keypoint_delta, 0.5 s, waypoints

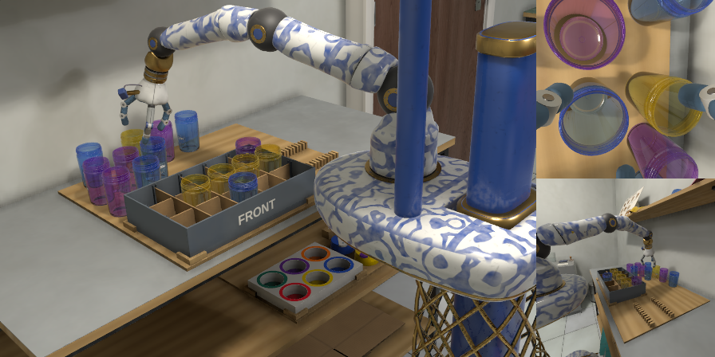R -367 649 1702, -33 94 10, -20 -17 97, 92, tips 0 -54 146, 46 27 146, -47 27 147. Base. Camera 803, -2 43 90, 100 5 0

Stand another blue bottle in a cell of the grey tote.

R500519498500500496498498505t500500500i500500500m500500500 B500500500
